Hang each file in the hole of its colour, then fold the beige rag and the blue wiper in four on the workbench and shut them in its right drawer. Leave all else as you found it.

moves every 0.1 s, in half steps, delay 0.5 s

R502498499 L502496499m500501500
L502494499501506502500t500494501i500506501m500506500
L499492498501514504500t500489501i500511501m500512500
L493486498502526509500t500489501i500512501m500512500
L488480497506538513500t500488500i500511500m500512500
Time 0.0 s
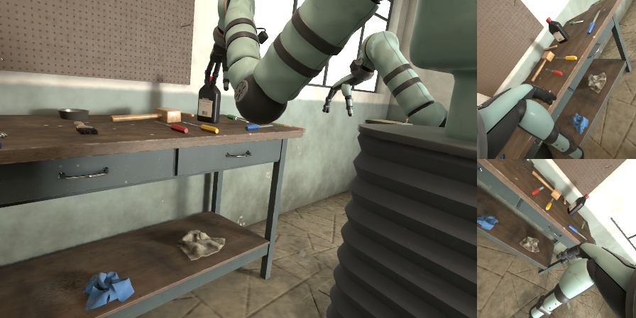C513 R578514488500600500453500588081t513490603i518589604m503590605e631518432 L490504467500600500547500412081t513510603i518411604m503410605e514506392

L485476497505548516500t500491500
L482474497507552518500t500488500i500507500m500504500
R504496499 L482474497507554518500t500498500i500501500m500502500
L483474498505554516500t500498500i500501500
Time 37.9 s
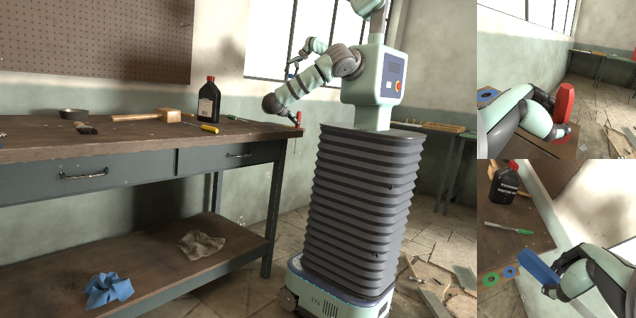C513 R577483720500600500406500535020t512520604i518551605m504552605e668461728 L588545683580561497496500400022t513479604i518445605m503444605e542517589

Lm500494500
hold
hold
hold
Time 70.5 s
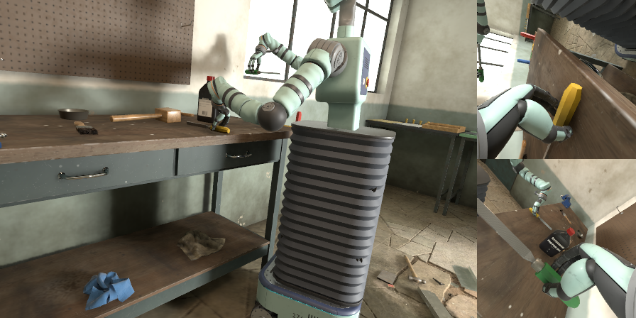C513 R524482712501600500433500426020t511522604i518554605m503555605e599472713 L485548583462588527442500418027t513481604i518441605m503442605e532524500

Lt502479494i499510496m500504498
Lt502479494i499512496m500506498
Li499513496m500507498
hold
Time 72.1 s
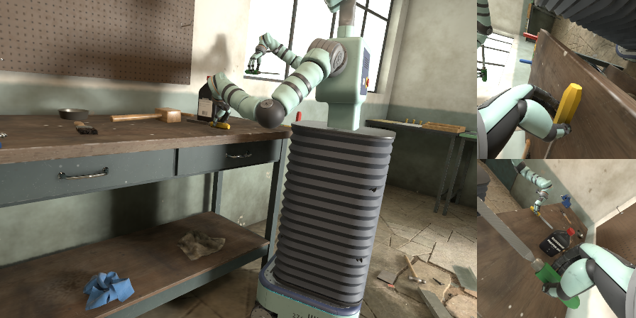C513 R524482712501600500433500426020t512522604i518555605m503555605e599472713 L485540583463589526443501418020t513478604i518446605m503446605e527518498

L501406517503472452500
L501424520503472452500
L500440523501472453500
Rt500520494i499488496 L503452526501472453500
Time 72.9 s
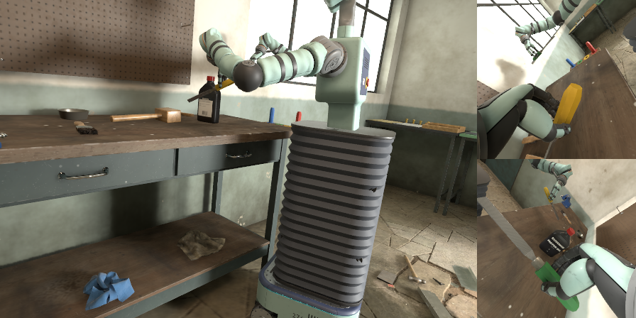C513 R524482712501600500433501426020t514522605i518555605m503554605e599472713 L486500591513597523485525404020t513478604i518446605m503446605e509492502

L506462523501470453500
L506462523503470452500
L506462523502472455500
L506464523502474455500
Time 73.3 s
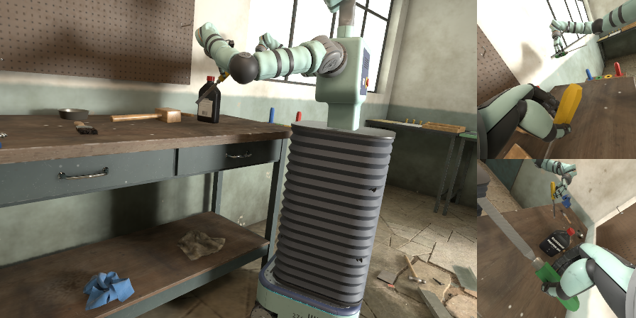C513 R524482712501600500433501426020t514522605i517555605m503554605e599472713 L488491597541586530516526405020t513478604i518446605m503446605e506489504

L506468521502474458500
L506474513501480469500
L505484506501488482500
L502490503501494492500
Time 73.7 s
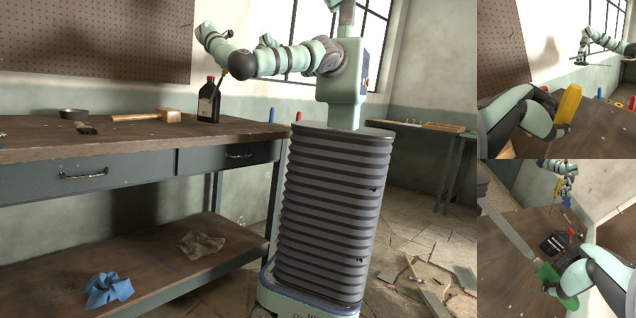C513 R524482712501600500433501426020t513522605i517555605m503554605e599472713 L489483603561567542544515411020t513478604i518446605m503446605e505486505

hold
hold
hold
Rt500520494 B498498496
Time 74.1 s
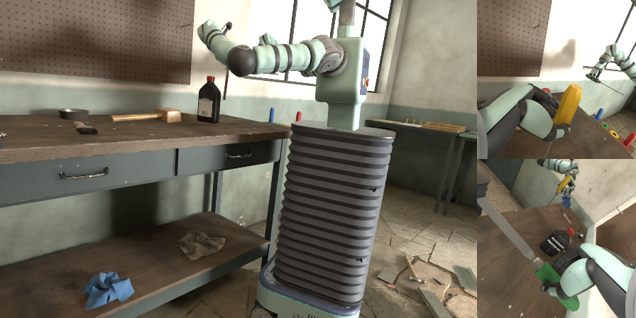C513 R524482712501600500433501426020t513522605i517555605m503554605e599472713 L490476608570549553560501420020t513478604i518446605m503446605e505484504

B493492483
B486483466
B479476451
B475471440
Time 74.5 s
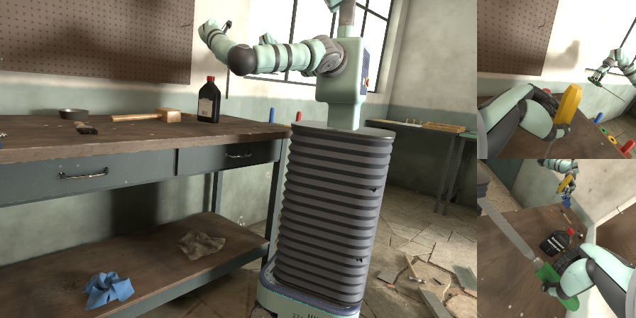C513 R524483712501600500433501426020t513522605i517555605m503554605e599472713 L490476608570547554561500421020t513478604i518446605m503446605e505483505

B473469437
B474471440
B477476447
B482482458
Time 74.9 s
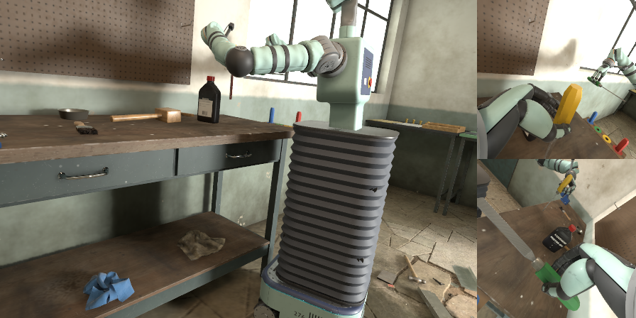C513 R544482722501600501426501432020t513522605i517555605m503554605e620472717 L500476622575547547554500416020t513478604i518446605m503446605e506483518

B490489476
L495504517
hold
hold
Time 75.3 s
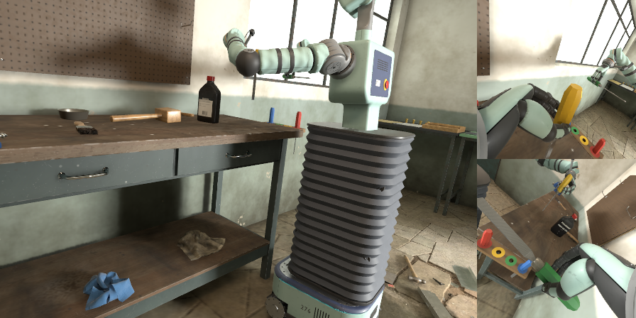C513 R583482737500600500416500445020t513522605i517555605m503554605e652472719 L524475645581548534539500408020t513478604i518446605m503446605e510483537

hold
hold
hold
hold
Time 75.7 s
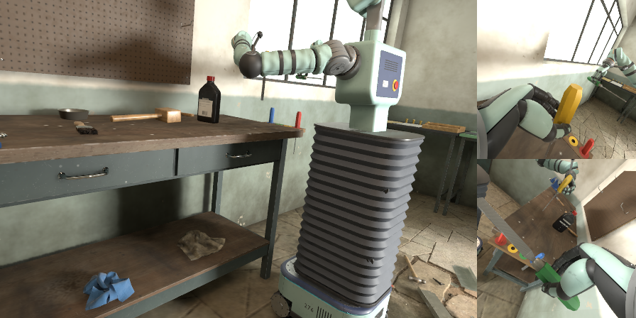C513 R597483740501600500413501450020t513522605i517555605m503554605e668472718 L532476652583547529533500406020t513478604i518446605m503446605e513483550

hold
hold
hold
R502498493505496506500 L512506506500498510500
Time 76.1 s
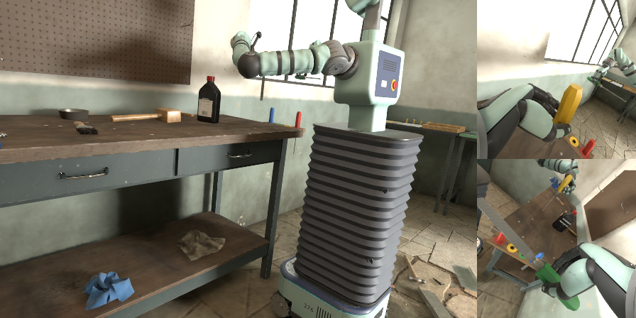C513 R597482740501600500413501450020t513522605i517555605m503554605e669472718 L532476652583547530533500406020t513478604i518446605m503446605e513483550

R499498486511490514500t500520494i500488496 L523520510501496520500
R496498475520482522500 L536538517502494534500
R491498463526476530500 L549554523502492547500
R490498459530472535500 L557562526501492553500
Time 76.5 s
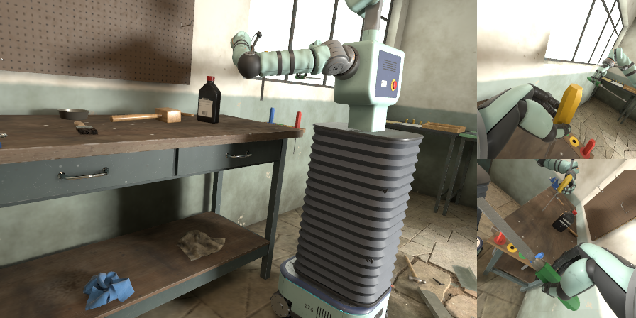C513 R597482740501600500413501450020t513522605i517555605m503554605e668472718 L532476651583547530533500406020t513478604i518446605m503446605e513483550

R491500456531470539500 L560566527500492558500e499510518
R489502457531470539500 L561568528502492560500e503528536
R488502459533470538500 L558566528502490557500
R486502457533470538500e486572476 L548556525503492549500
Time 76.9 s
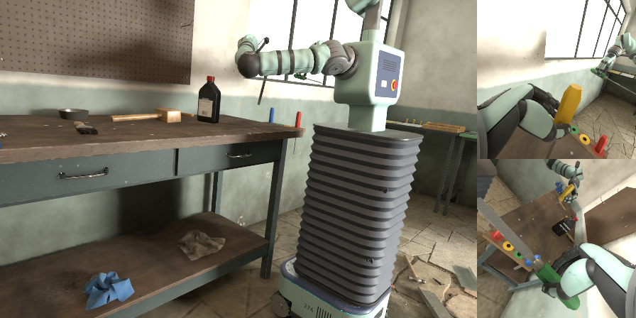C513 R594482735484598514420495440020t512522605i517554605m503554605e673479717 L538485655568566533536510407020t513478604i518446605m503446605e513483550

R486502457533470538500e479574471 L540544522504494540500
R488504459533470538500e477572467 L526526513503496526500
R488504459533468538500e473570463 L512510506500498513500
R485504456533468538500
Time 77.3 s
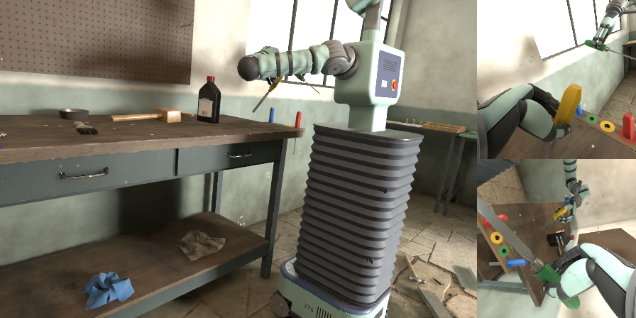C513 R590482725452583530438492422020t512522605i517554605m503554605e676493714 L550502661532587537535526410020t513478604i518446605m503446605e514488560

R481506454533470538500
R480510452533470538500 L503498500
R480512449533470538500
R480512449533470538500e456554441 Li498513496m501507497
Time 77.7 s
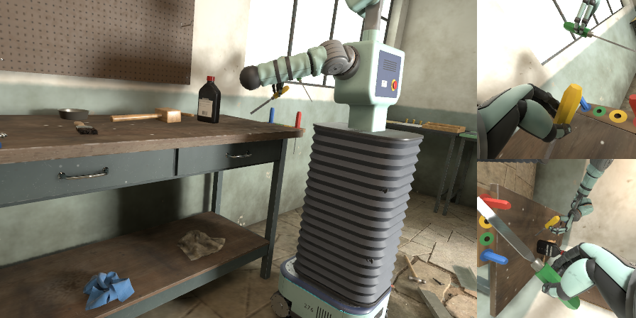C513 R587483717427560534457498410020t512522605i517554605m503554605e674506709 L555509664513591540531534411020t513478604i518446605m503446605e516494567

R479510451533470538500e453546441
R477514452531472536500e457538442
R479522458528474532500e465532446
R486536470521480524500
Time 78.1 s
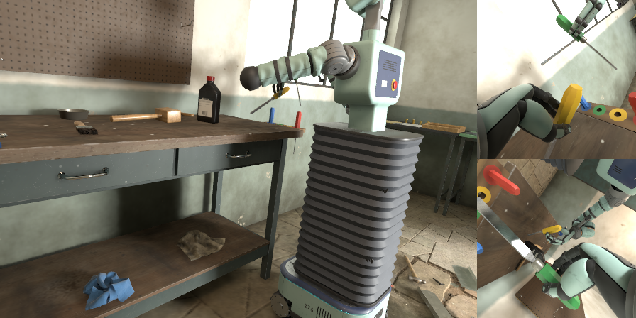C513 R581484705406523523480515403020t512522605i517554605m503554605e666523695 L555509664512591539531534411020t513478604i518446605m503446605e516494568

R492550483514488514500e503524459
R498562494e522522467
R502568499e522522467
R503560500500500500500e520518474
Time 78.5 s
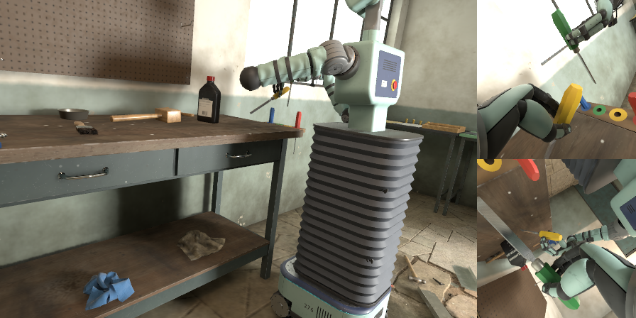C513 R575487693400493504494534406020t512522605i517554605m503554605e658533683 L555509664512591539531534411020t513478604i517446605m504446605e516494568

R501546502e522510485
R501528502e513504494
R504510502
R504502502
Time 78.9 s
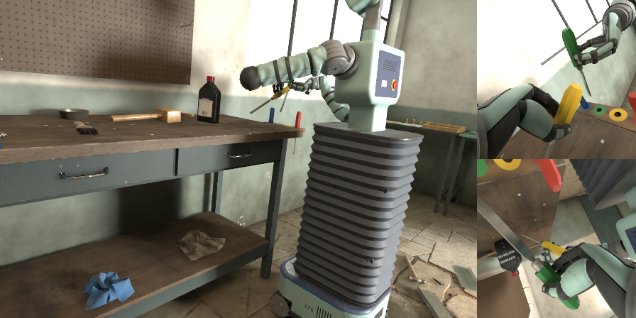C513 R574498691401486498496539408020t512522605i517554605m503554605e660536676 L555509664512591539531534411020t513478604i517446605m504446605e516494568

hold
R501498502
hold
hold
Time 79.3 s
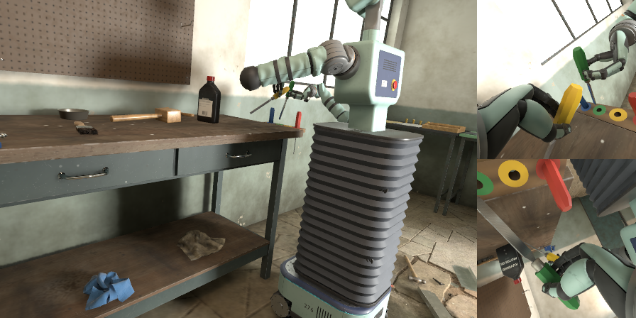C513 R574507691401486498496539408020t512522605i517554605m503554605e665539673 L555509664512591539531534411020t513478604i517446605m504446605e516494568

Rt502520493
R502498503 L504498505t501480494
R504500505
L504498505
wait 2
R496502498500500497500
